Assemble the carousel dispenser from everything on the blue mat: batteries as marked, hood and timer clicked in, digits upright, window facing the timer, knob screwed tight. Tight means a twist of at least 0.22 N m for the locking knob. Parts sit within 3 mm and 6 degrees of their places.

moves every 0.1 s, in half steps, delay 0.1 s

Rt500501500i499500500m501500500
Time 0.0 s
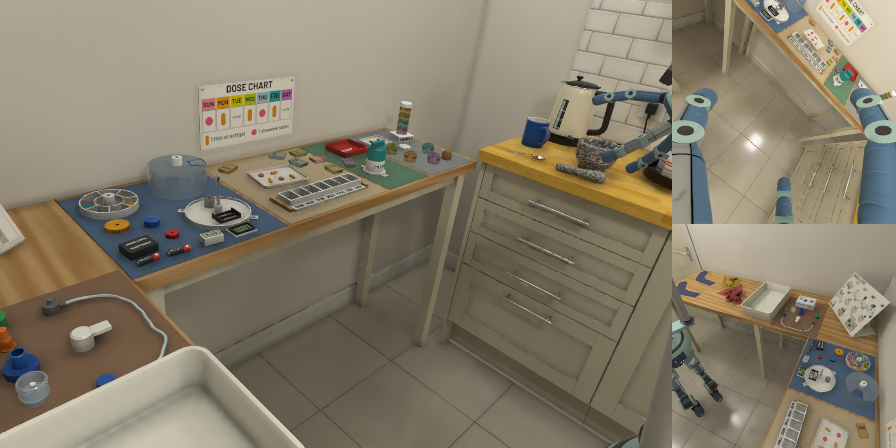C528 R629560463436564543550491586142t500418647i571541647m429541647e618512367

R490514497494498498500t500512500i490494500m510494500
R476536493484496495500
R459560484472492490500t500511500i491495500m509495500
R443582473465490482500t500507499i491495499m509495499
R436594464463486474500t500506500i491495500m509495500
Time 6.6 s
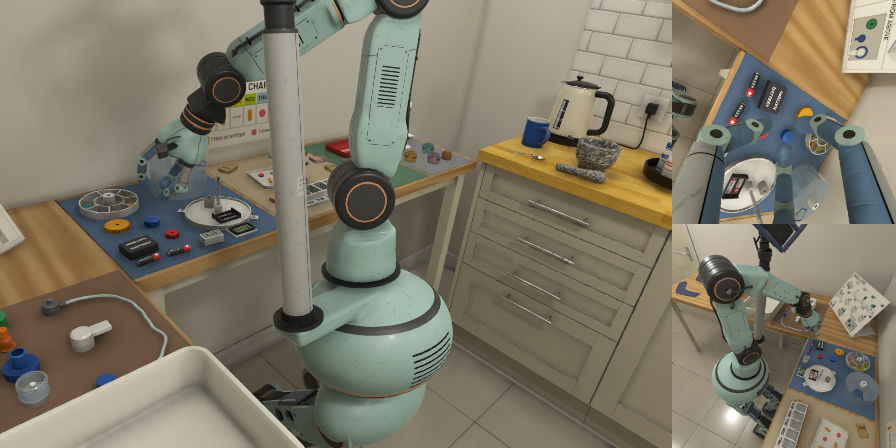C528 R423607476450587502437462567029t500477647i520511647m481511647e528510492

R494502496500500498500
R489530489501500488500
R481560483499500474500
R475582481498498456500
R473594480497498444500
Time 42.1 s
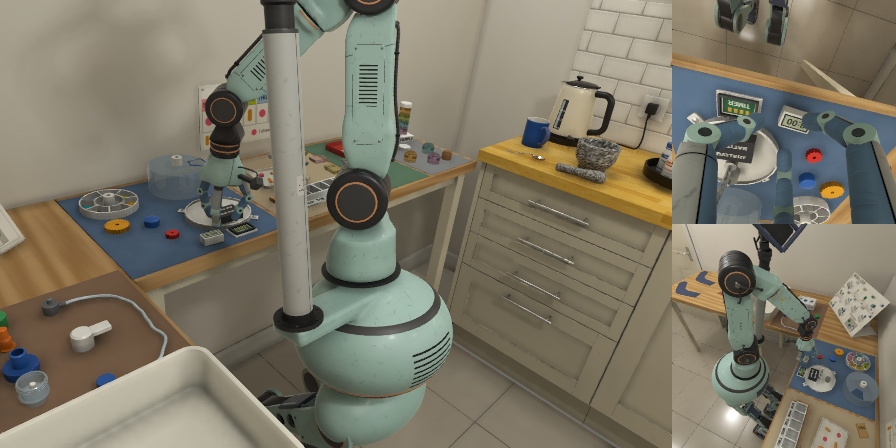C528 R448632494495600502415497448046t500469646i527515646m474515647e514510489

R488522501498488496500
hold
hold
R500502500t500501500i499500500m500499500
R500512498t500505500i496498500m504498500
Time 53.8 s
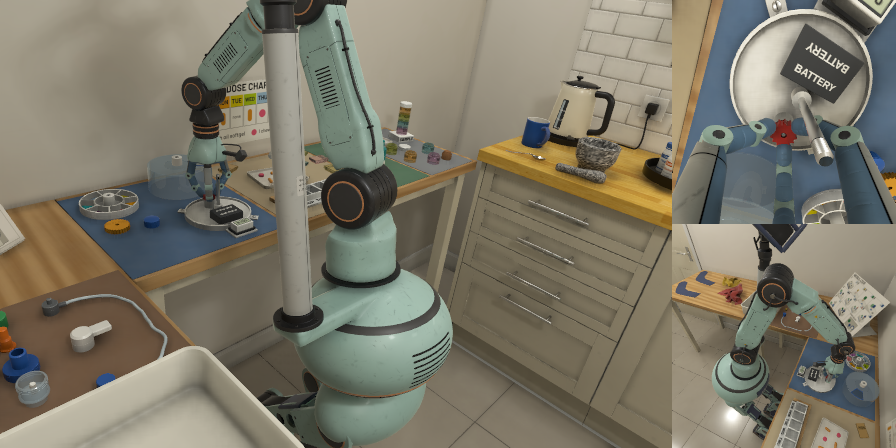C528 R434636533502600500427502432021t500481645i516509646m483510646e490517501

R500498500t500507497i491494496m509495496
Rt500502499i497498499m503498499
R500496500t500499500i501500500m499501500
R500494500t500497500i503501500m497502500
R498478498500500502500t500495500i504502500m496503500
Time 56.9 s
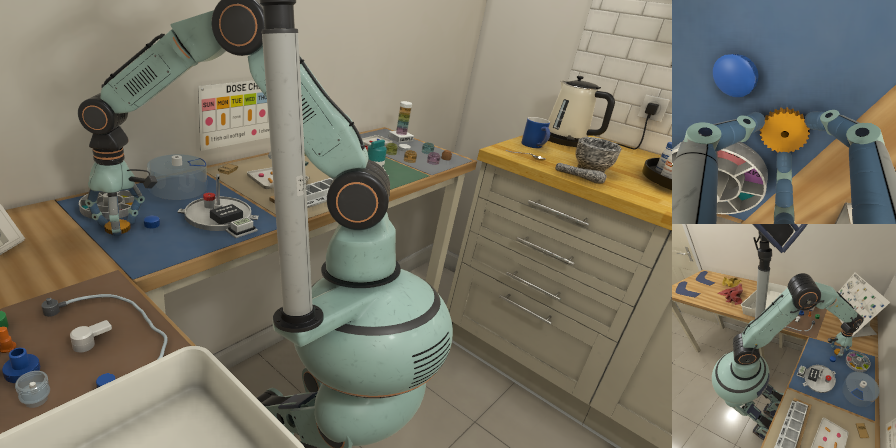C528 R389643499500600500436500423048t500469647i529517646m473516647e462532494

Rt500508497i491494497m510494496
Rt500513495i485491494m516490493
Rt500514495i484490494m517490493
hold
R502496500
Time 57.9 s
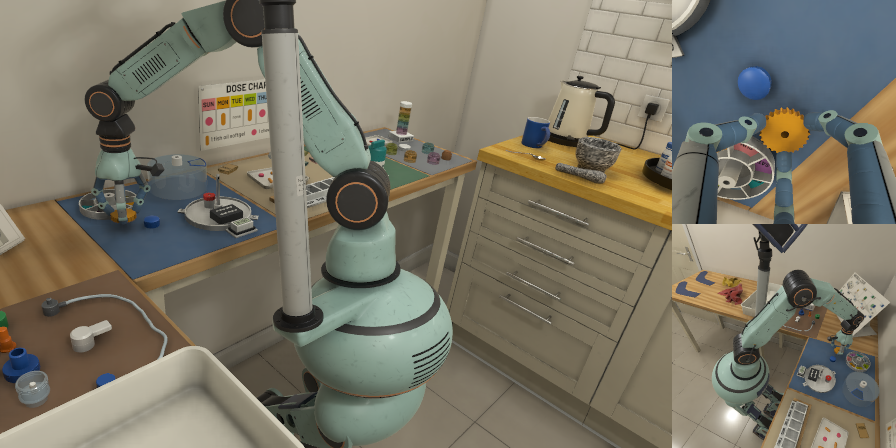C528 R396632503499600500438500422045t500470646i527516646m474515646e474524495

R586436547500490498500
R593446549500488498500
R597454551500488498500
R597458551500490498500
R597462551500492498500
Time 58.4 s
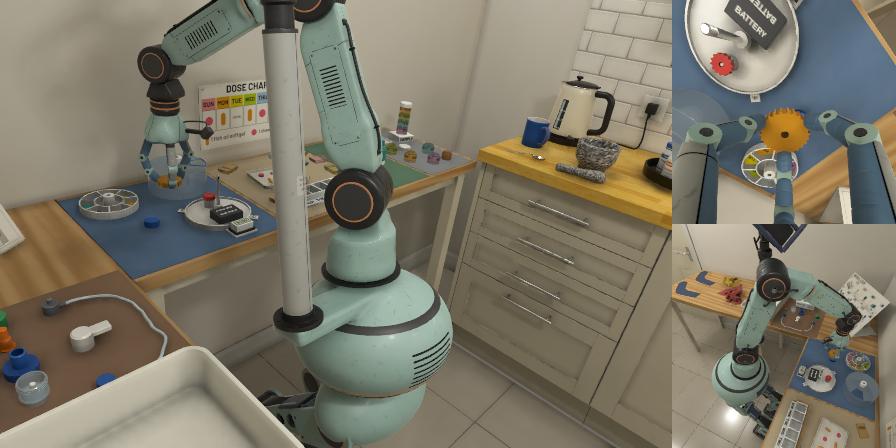C528 R419617515499600500445500416045t500470646i527516646m474515646e493515494

R590472547500492498500
R572484538500494498500
R545506524
R521522511
R506520504
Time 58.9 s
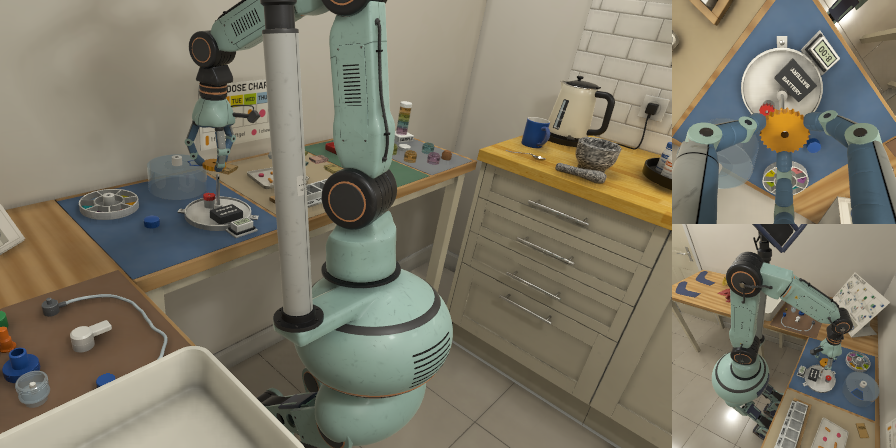C528 R440612525499600500450499413045t500470646i527516646m474515646e509510490

hold
hold
hold
R500502500500498500500
R500504500
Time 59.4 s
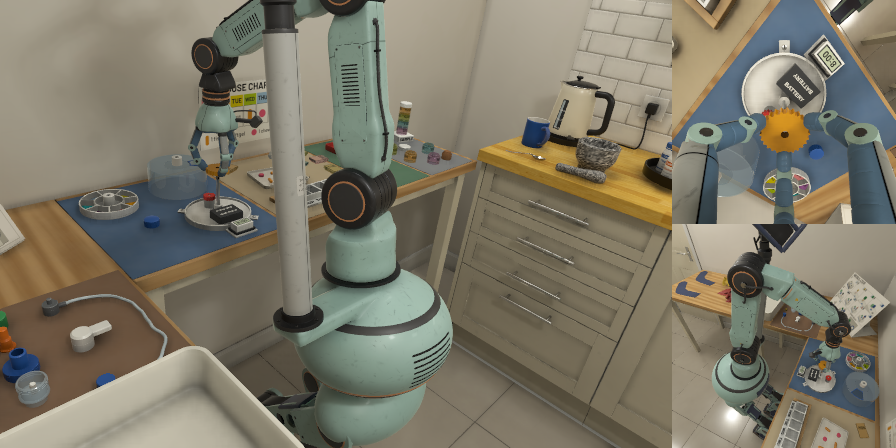C528 R440614526500600500450500413045t500470646i527516646m474515646e508511491

R500506500
hold
R500504500
R500508500
R500510500
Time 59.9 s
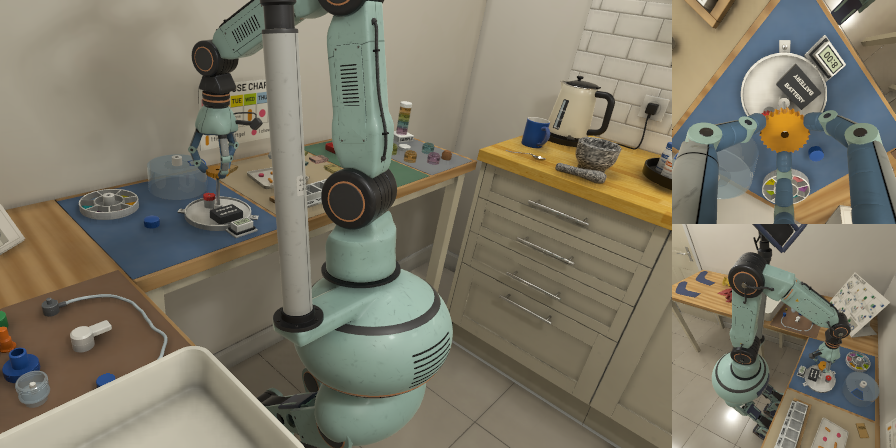C528 R440616526500600500451500413045t500470646i527516646m474515646e507511491

R500508500
R500506500
hold
hold
hold
R500514500
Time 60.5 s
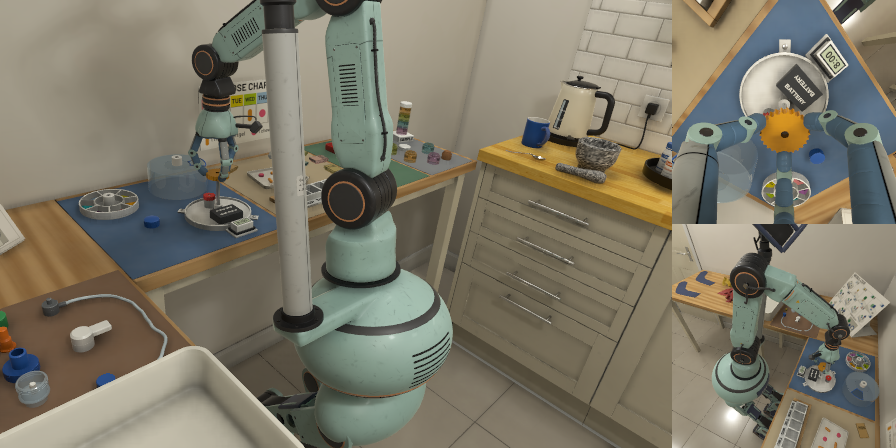C528 R440617526500600500451500413045t500470646i527516646m474515646e507511491

R500530500
R500542500
R500548500
R500552500
R500550500
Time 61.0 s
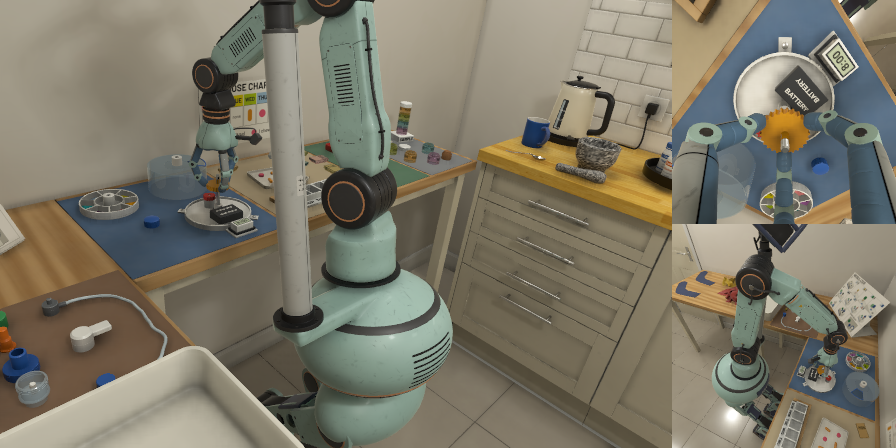C528 R440626526500600500451500413045t500470646i527516646m474515646e502512494

R500538502
R502528500
R500518500
R500508500
R500502500
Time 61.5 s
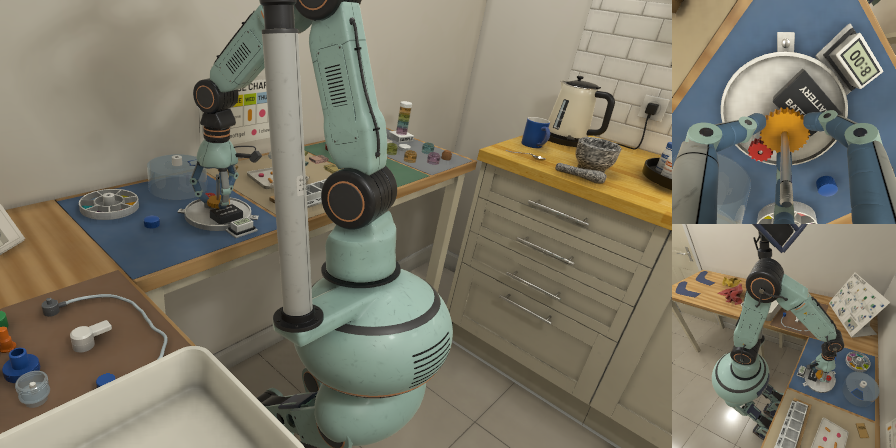C528 R440636526500600500451500413045t500470646i527516646m474515646e497514497

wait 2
Rt500506498i492495497m508495497
R500498500t500501500i499500500m501500500
R500496500t500498500i502501500m498501500
R500492500t500496500i504502500m497502500
R496476500502500502500
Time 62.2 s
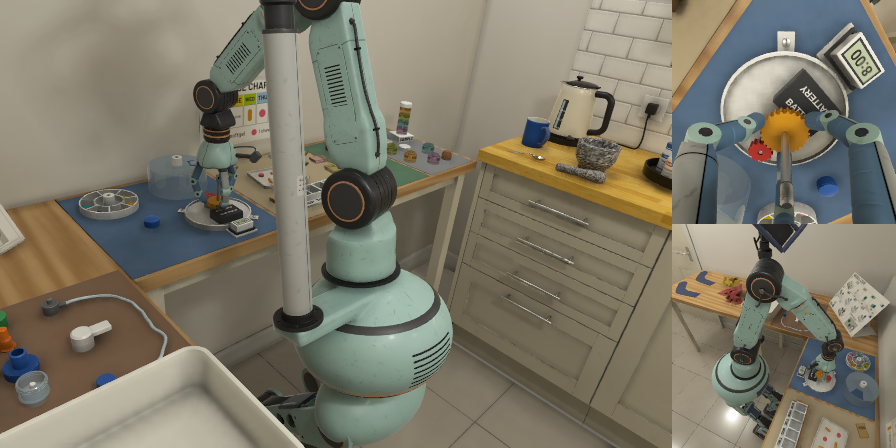C528 R440635526500600500451500413048t500469647i529517646m473516647e497514497

R488460499504500506500i502501500m498501500
R462464498507500516500t500498500i500500501m498501500
R432478496512498529500m498501500
R406494497520496539500
R390504496524496545500
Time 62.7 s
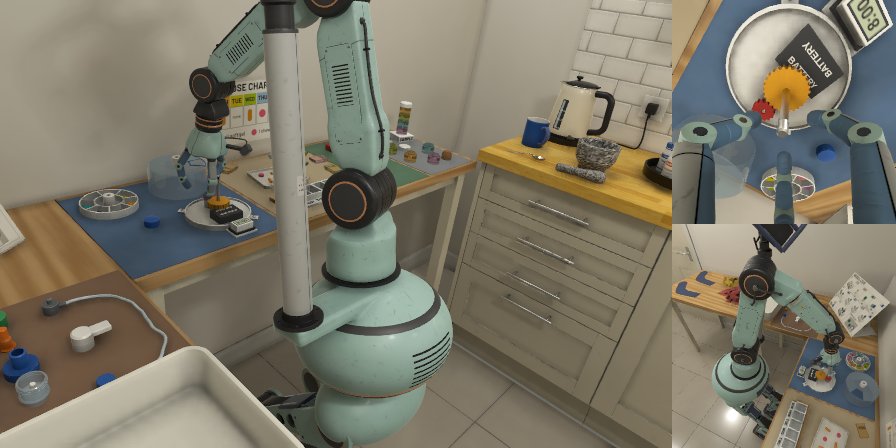C528 R429628526484598508452499412055t500465646i531518647m470518646e501512494

R380510493516494533500
R376510493505494512500i500500499
R374510499495494486500
R374510499486494467500
R378512499482494459500i501500500
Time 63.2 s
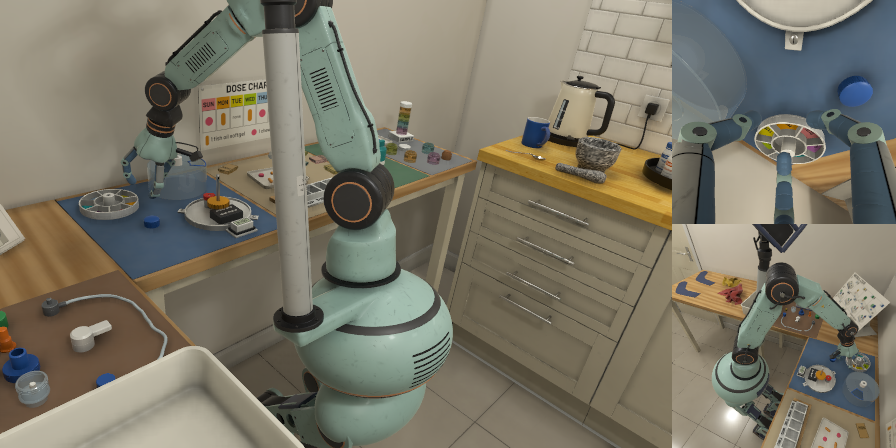C528 R396629525475596512456500410055t500465646i530518646m469518646e485519498

R392512498480496459500
R422514498485498473500
R450516497495498488500
R478510499
R494504500500500502500
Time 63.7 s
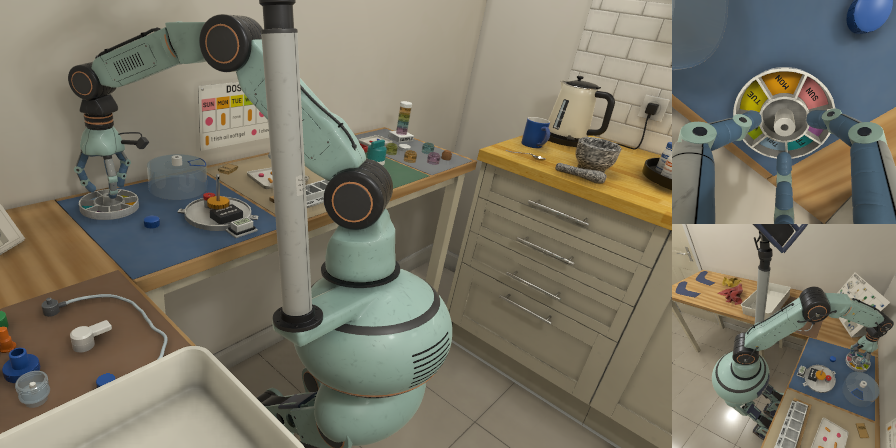C528 R375633524501600500459501409055t500465646i531518646m469518646e455542503

R500500502
hold
Rt500504500i496498500m504498500
R502510500t500512500i490494500m510494500
R504522498m510494500
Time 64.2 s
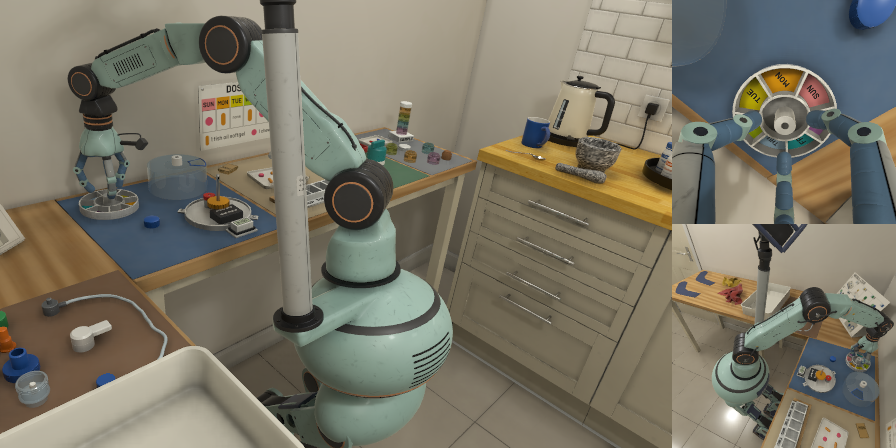C528 R375634524500600500459500409052t500466646i530517646m471517646e454542503

R502522500t500512500i490494500m510494500
R500516500t500512500i489494500m510494500
R500508500t500503500i497498500m503498500
Rt500505498i493496497m507496497
Rt500509495i488493493m512493493
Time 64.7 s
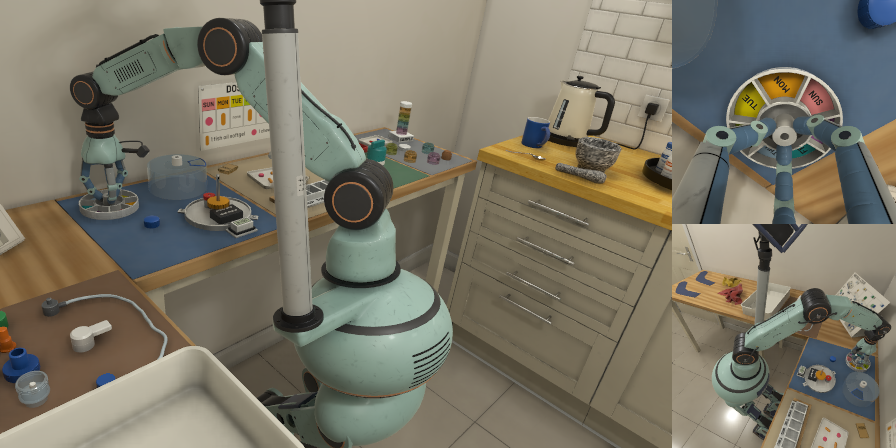C528 R375638524500600500459500409023t500481646i517510647m483510647e453543503

Rt500513494i484491491m517490491
Rm515491492
hold
R500498500
R502480500
R510456501
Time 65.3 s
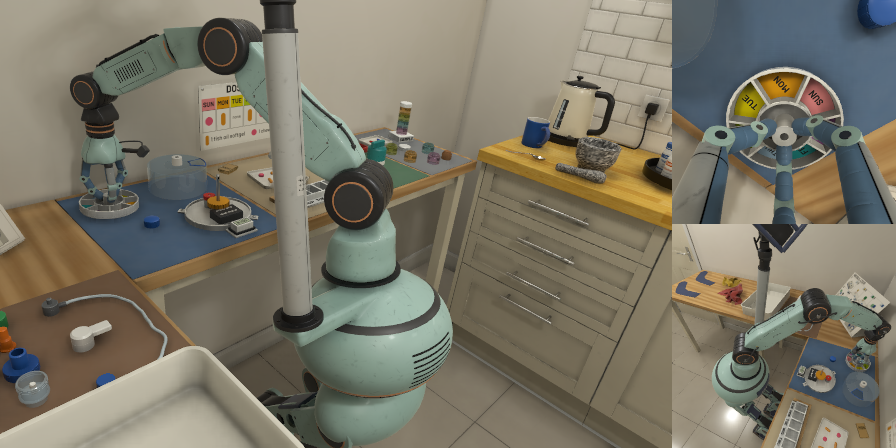C528 R375637524500600500459500409020t500483646i516509645m485509645e453543503

R534438500500502500500
R560428501
R582428502500502498500
R592438501500502498500
R600448501500504498500
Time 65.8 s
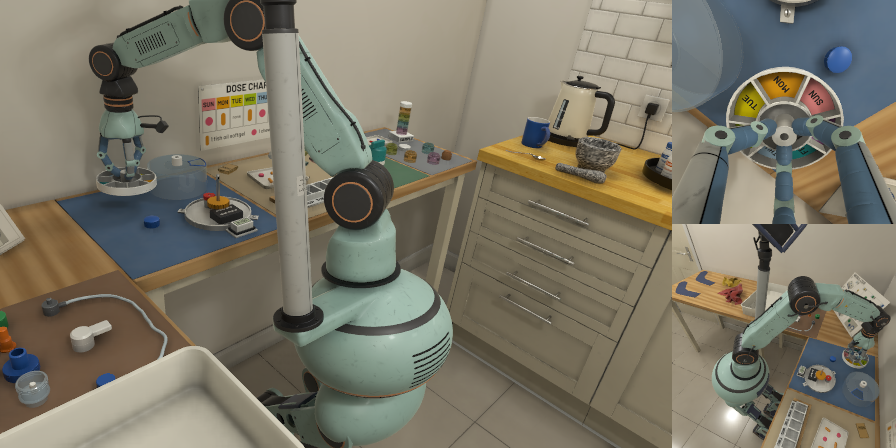C528 R390620524500600501457500410020t500483646i516509645m485509645e466531502

R608456504
R610464504500502498500
R612466504500504498500
R610468502
R610470502500502498500
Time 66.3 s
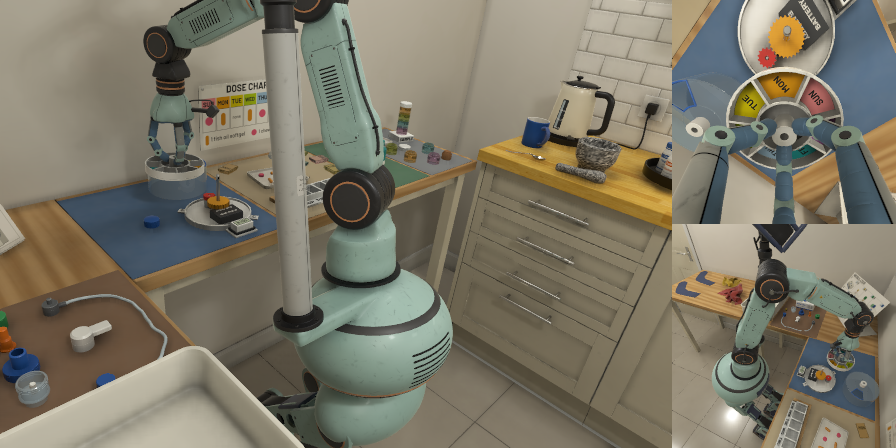C528 R419610525499600501455501411020t500483646i516509645m485509645e492516496

R600478501
R582492502500502498500
R552510503
R524524501
R506520500
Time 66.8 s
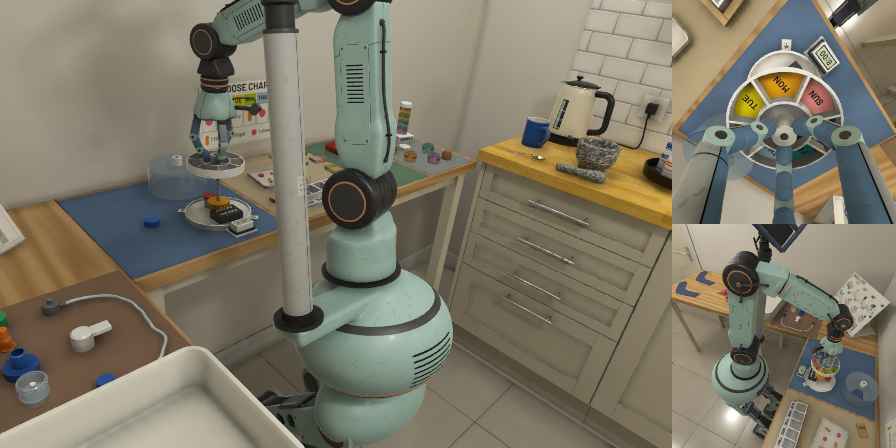C528 R440608526499600501453501412020t500483646i516509645m485509645e511510489

hold
R500500500502500498500
hold
hold
hold
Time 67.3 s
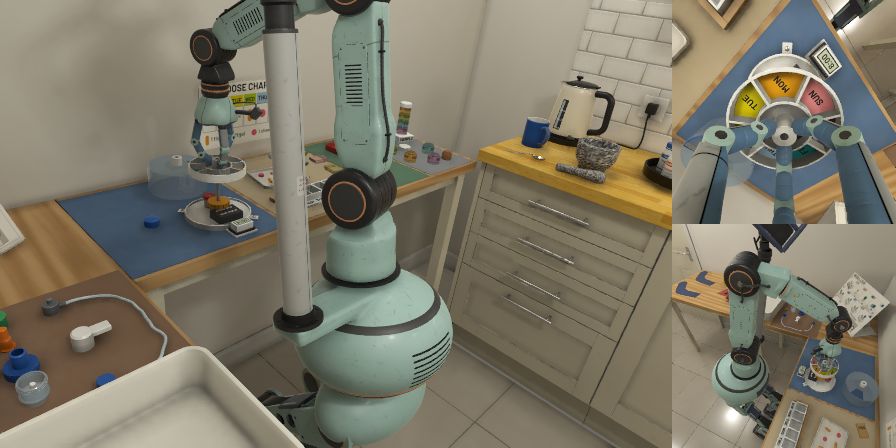C528 R440610526501600502453502412020t500483646i516509645m485509645e510510489

R500502502
R500506502
R500506500
R500504500
R502504500
R502506500
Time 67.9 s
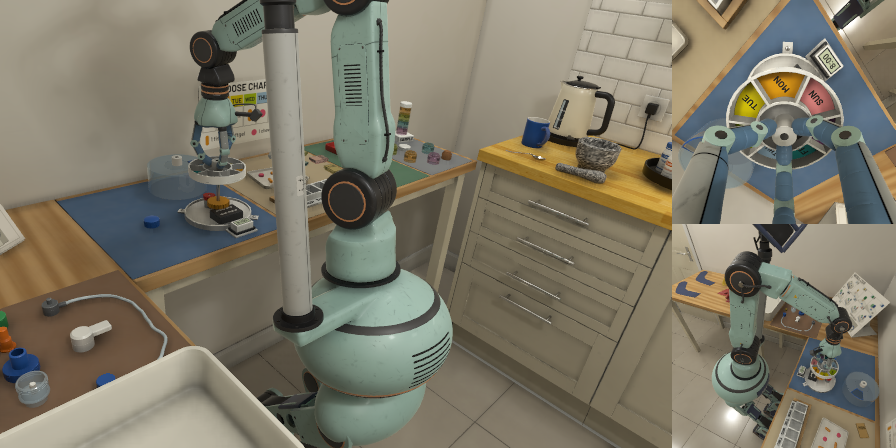C528 R440611526501600502453502412020t500483646i516509645m485509645e510510490

R500508500
R500510500
hold
hold
hold
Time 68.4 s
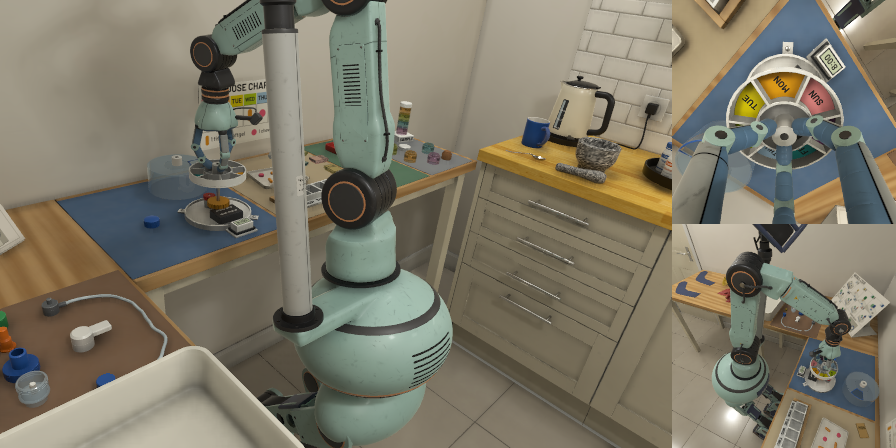C528 R441613526501600502453502412020t500483646i516509645m485509645e509510490

R500512500
R500524500
R500536500
R500542500
R500544500
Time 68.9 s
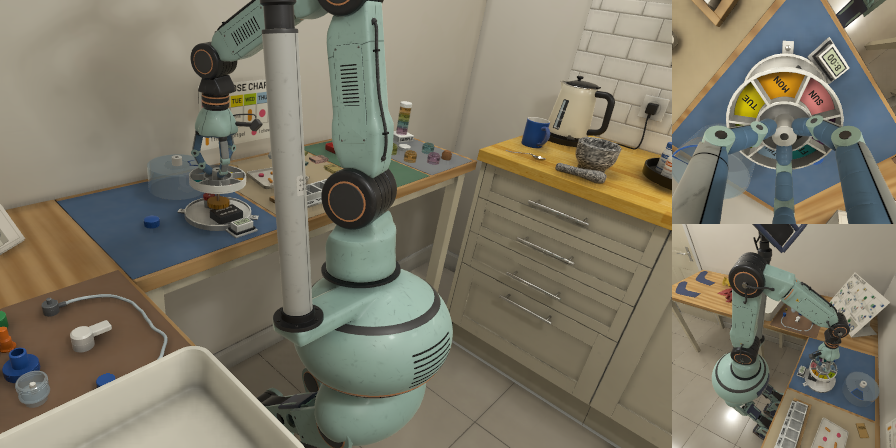C528 R441618526501600502453502411020t500483646i516509645m485509645e507511491

R500542500500502502500
R500532500
R500522500i486491493m513491493
R500514500
R500508500
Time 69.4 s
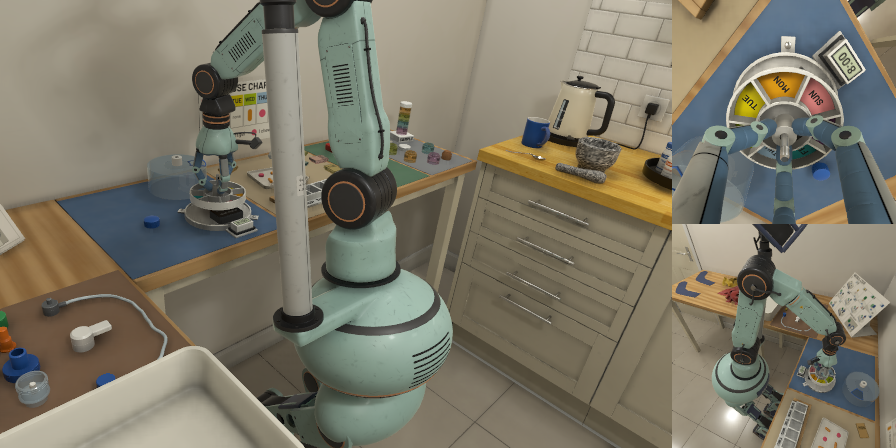C528 R440627526500600502453502412020t500483646i516509645m485509645e502512494

hold
hold
Rt500509496i490493495m510493495
R500498500t500503499i496498499m504498499
R500496500t500499500i501501500m499501500
R500492500t500497500i503502500m497502500
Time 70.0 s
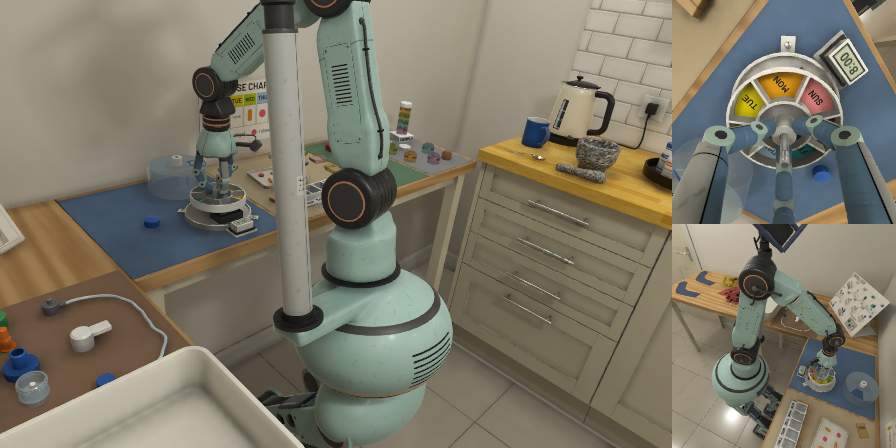C528 R440628526500600502453502412021t500482646i516509646m484509646e501512494

R500472500502498502500t500495500i504502500m496502500
R500448500506494506500t500491500i507504500m493504500
R498428502517484523500
R491420510528474538500
R481440525534472538500
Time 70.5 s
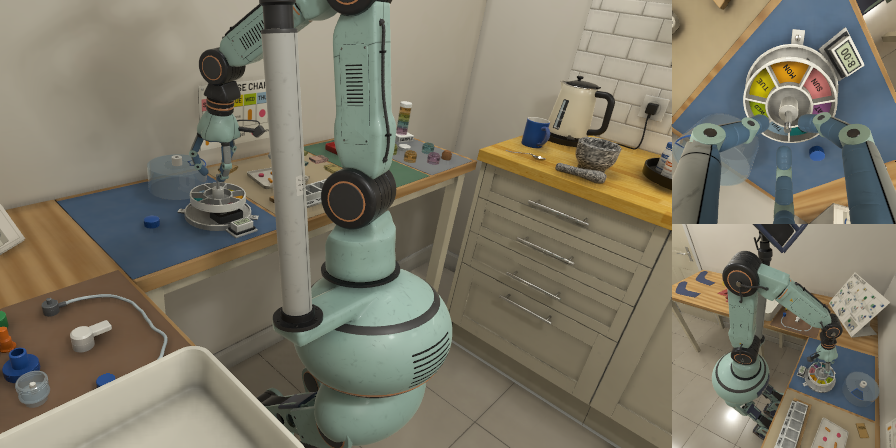C528 R439616527488599510460504408038t500473646i523513646m477513646e511510489

R460470542532470532500
R438502563527464518500
R426522578522458501500
R417528584505454476500
R415528583488454455500
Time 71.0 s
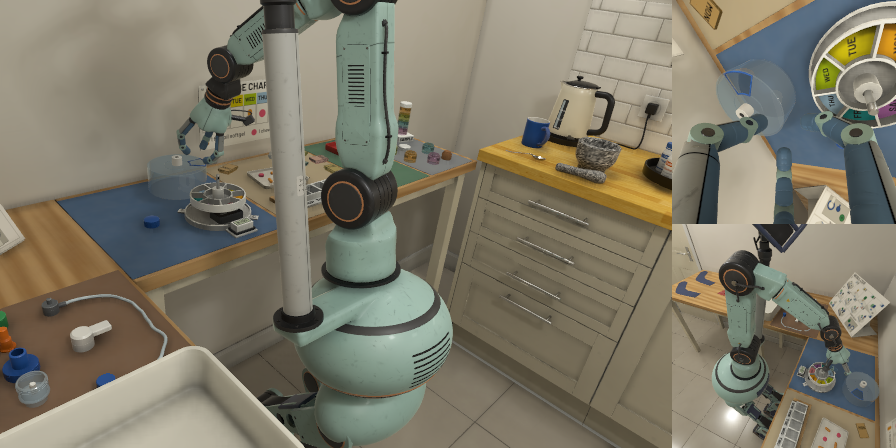C528 R422613545469593521498522402040t500472646i525514646m476514646e505511492

R418528580477462449500
R426528572473468452500
R447528551482480471500
R470522528493492488500
R489510511
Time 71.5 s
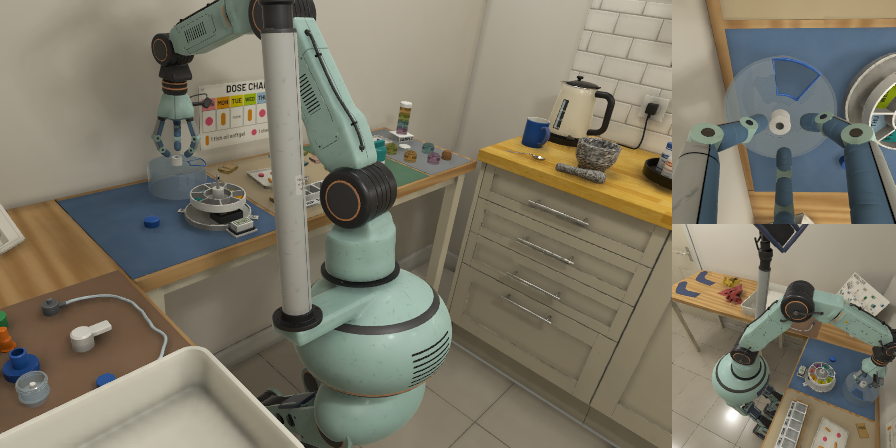C528 R407620560499600500525500403040t500472646i525514646m476514646e477528512

hold
hold
R500500500
R500502500t500504500i496498500m503498500
R502506498
R502510496m503498500
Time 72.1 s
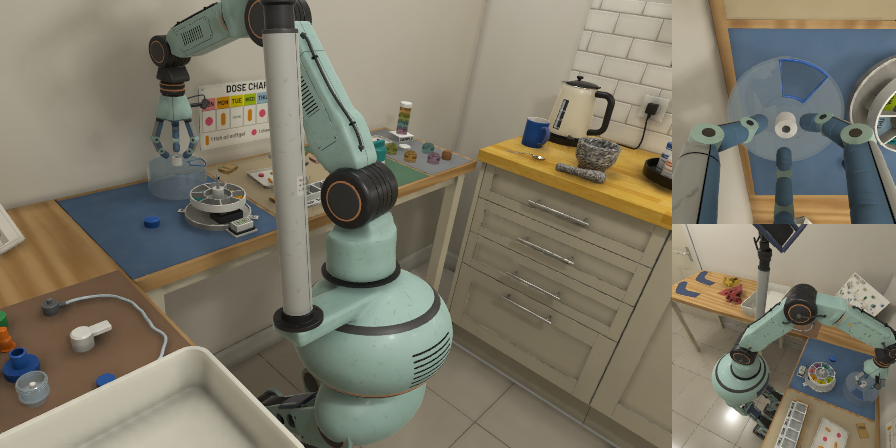C528 R406621560500600500526500403037t500474646i523513646m477513646e474530514

R502514498t500504500i496498500m504498500
R500518500t500504500i496498500
R500516500i496498500m503498500
R500510500t500504500i496498500m504498500
Rt500504500i496498500
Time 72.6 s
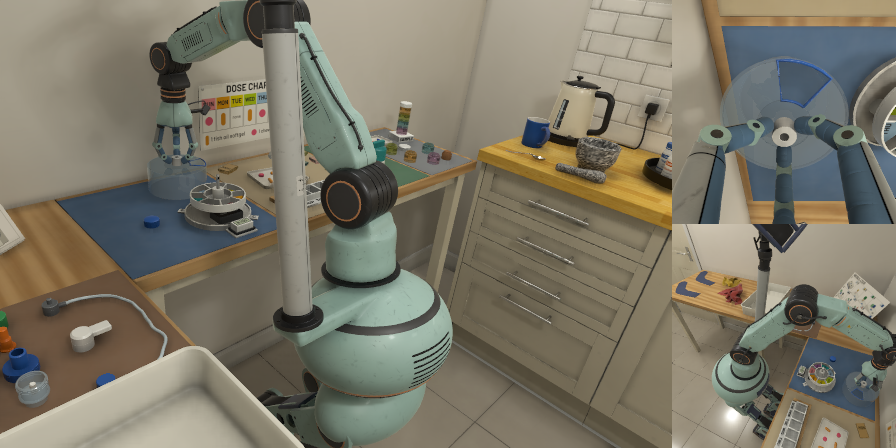C528 R407625560500600500525500403026t500479646i518510646m481511646e474531514

Ri500501500m504498500
R500500500t500499500i501500500m504498500
Rt500503498i494496497m505497497
Rt500508497i488493495m509494495
Rt500506498i491495496m506496497
Rt500507498i491495496m507496497
Rt500508497i490494495m509495495
R500496500t500508496i489494494m510494494
R500476500500502500500
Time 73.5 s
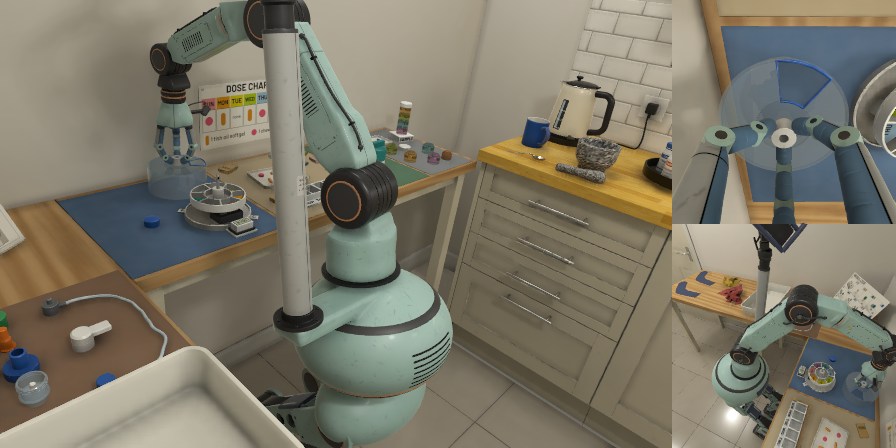C528 R407625560500600500525500403020t500482646i516509646m484509646e473531514

R502452498500508500500m510494495
R511424489500520500500i489494495
R519406479500532500500t500509497m511494495
R536408462500542500500t500510496i487493494m513493494
R553424447500550500500t500511495i485492492m515492492
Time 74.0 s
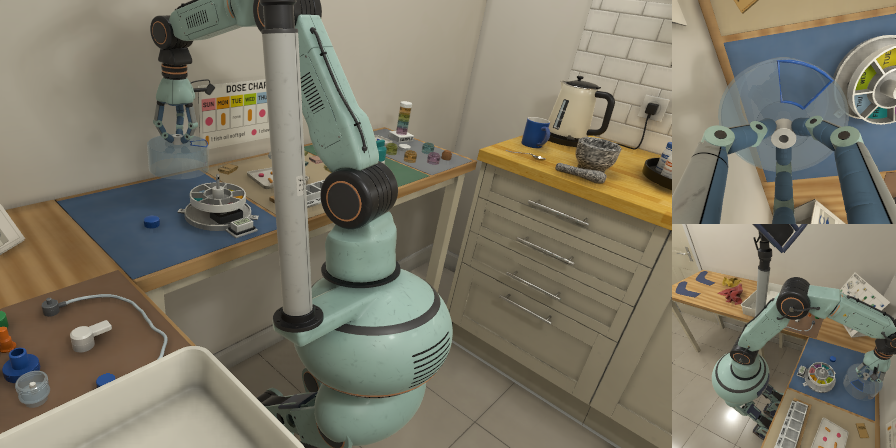C528 R410607557500600501507501400020t500482646i516509646m484509646e479526510

R566440435500556500500t500512494i485491491
R574454428498560500500
R576464424498560500500i485491492
R574468424498558500500
R568480432498552500500
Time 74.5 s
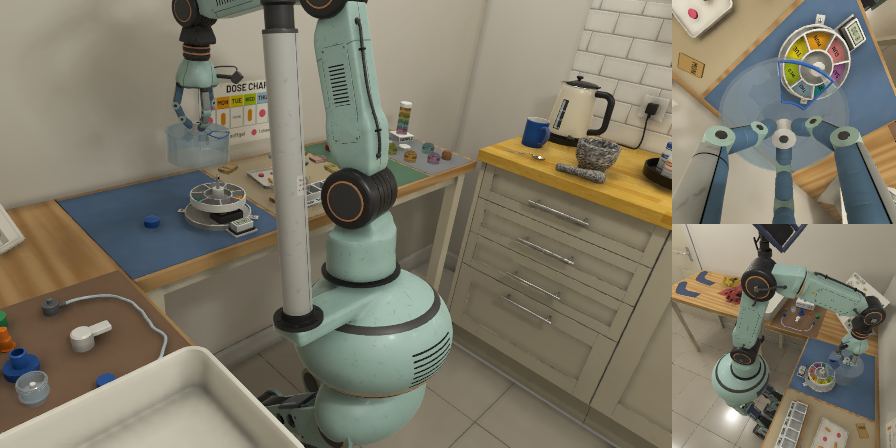C528 R431592536498600501450500413019t500483646i515509646m484509646e505511492

R559498441498546498500
R544526456498540498500
R525552473498534498500
R511574489498532500500
R504584496498530500500
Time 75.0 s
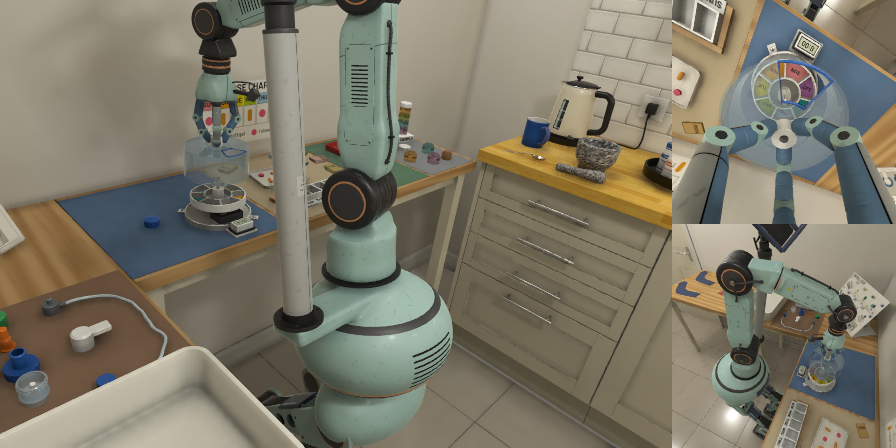C528 R441599526499600501424500435019t500483646i515509646m484509646e514509487

R502568500500520500500
R500544500500510500500
R500522500500504500500
hold
hold
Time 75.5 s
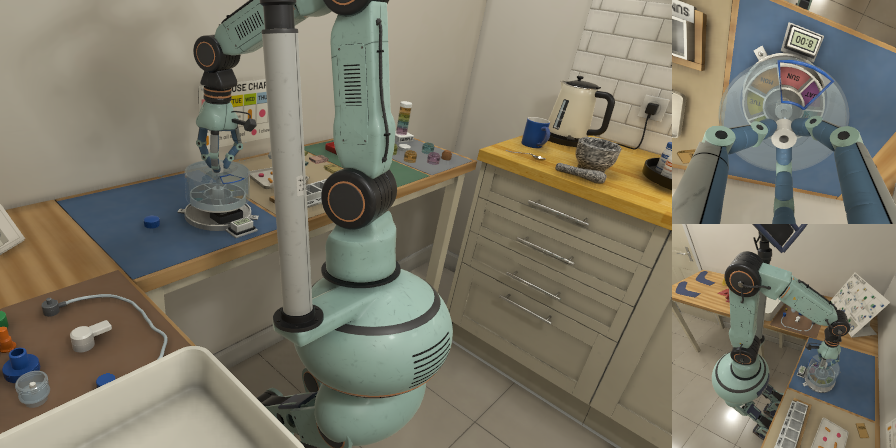C528 R441613526499600500416499446019t500483646i515509646m484509646e510510490

hold
R500500500500498500500
R500502498500496500500
R500504498500496500500
hold
R500504500
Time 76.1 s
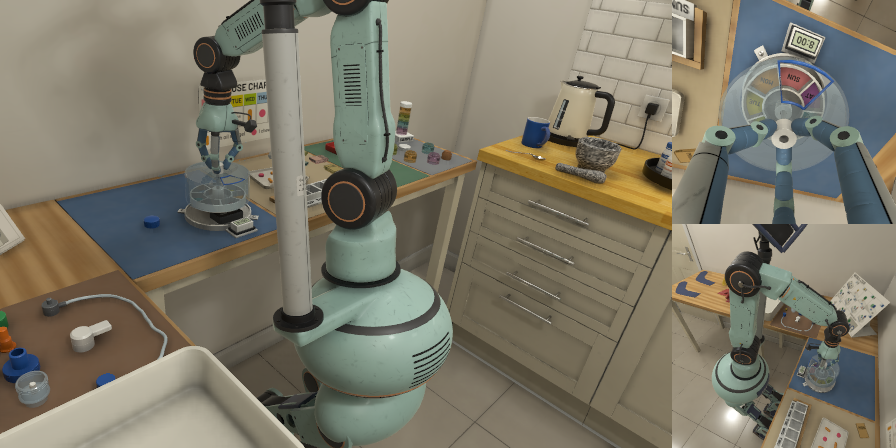C528 R441614526499600500417499444019t500483646i515509646m484509646e509510490

R500508500
R500510500
R500510500
R500510500
R500510500
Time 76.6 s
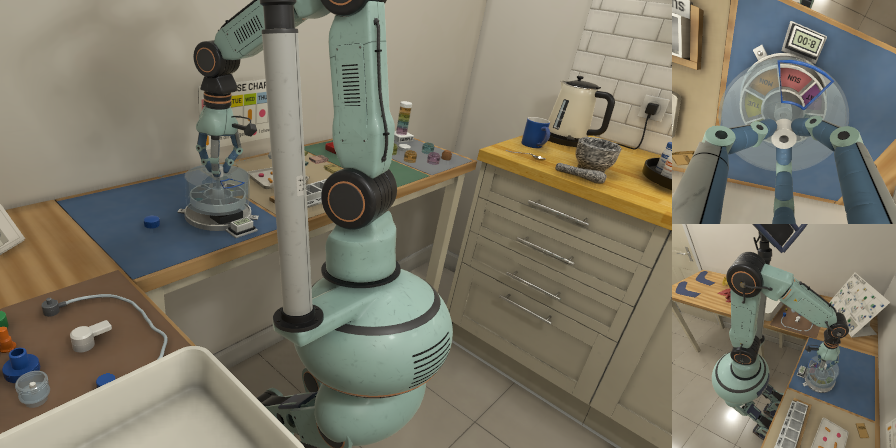C528 R441616526499600500417499444019t500483646i515509646m484509646e508510490

R500510500
R500510500
R500510500t500511495i485492492m516491491
R500510500
R500510500
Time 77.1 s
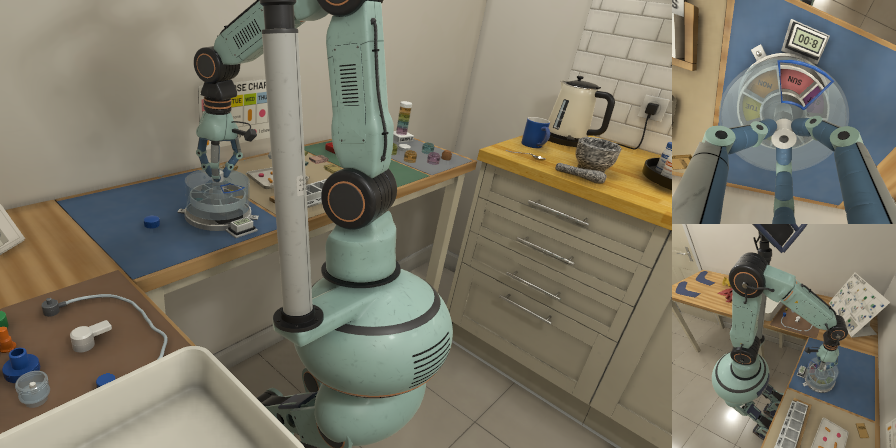C528 R441619526499600500417499444019t500483646i515509646m484509646e507511491

R500508500
R500506500
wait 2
R500500500
hold
R500502500
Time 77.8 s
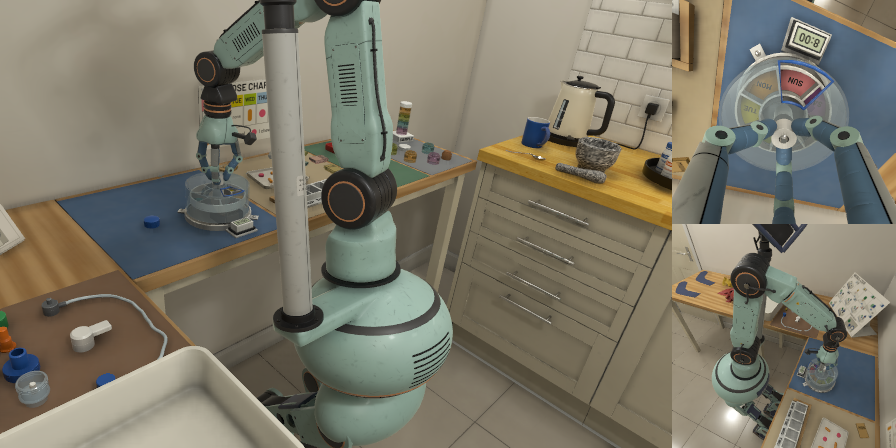C528 R441621526499600500417499444019t500483646i515509646m484509646e506511492

R500506500
R500510500
R500510500
R500508500
R500504500
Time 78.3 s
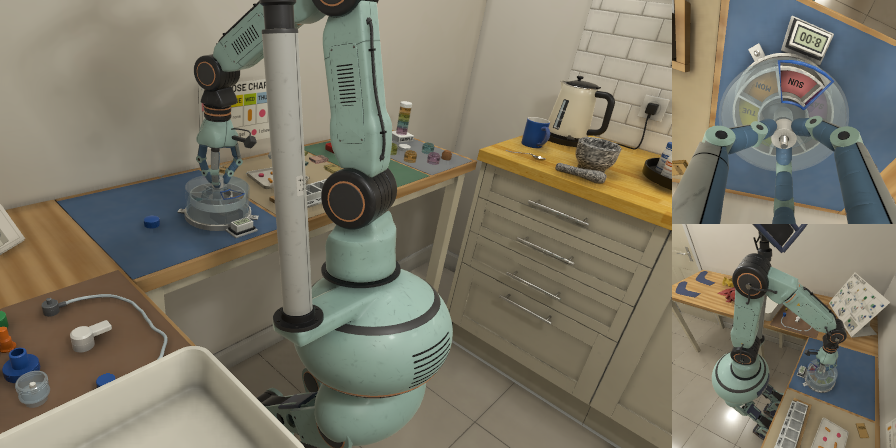C528 R441623526499600500417499444019t500483646i515509646m484509646e505511492

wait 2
Rt500507497i491495496m510495495
R500498500t500501499i498499499m502499499
R500496500t500498500i501501500m499501500
R500492500t500496500i503502500m497502500
R500472500502498502500t500492500i507504500m493504500
R498452498504498506500t500486500i512507500m488507500
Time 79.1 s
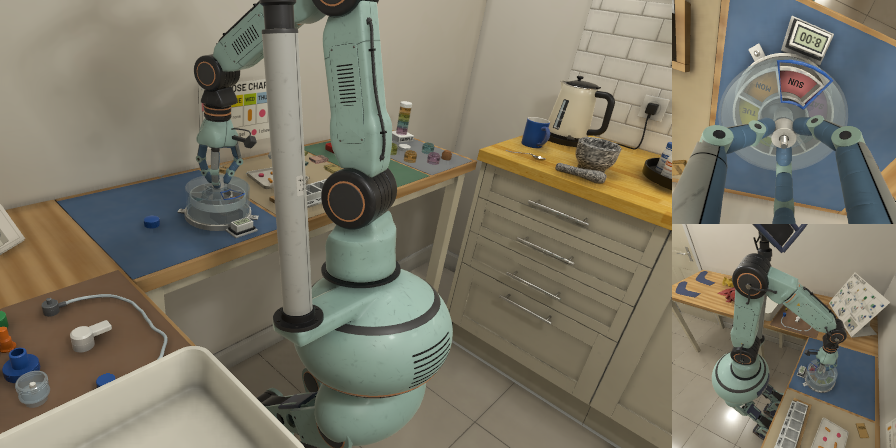C528 R441622526499600500417499444024t500480646i517510646m482510646e505511492

R488446491507496516500t500490500i510505500m491505500
R473454482511492527500i506503500
R454480469516490535500i502501500
R432508460520488539500
R417526451516484529500
